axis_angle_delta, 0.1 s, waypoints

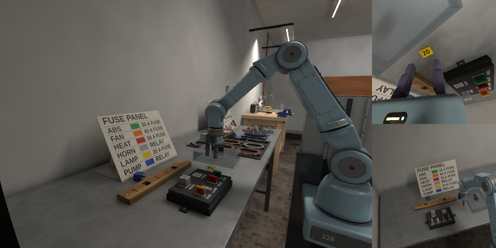R 120 -453 63, 5 2 -100, 38 92 4, 39. Base. Camera 842 -182 323, -85 -49 -16, -50 86 2

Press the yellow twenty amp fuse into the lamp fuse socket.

position: -1.5 0.2 -2.3; rotation: -0.10 0.30 0.95 14.5
base: 0.0 0.0 0.0
